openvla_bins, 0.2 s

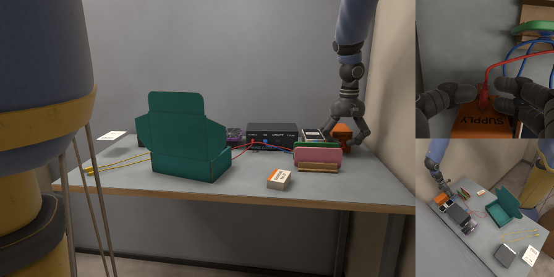R 492 24 1009, 4 95 32, -98 -3 21, 21, tips 0 -22 159, 15 21 160, -15 23 160. Base. Camera 400, -5 -95 -31

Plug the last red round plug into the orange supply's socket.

129 132 126 126 119 124 37 128 128 128 128 127 128 128 125 128 128 128 128
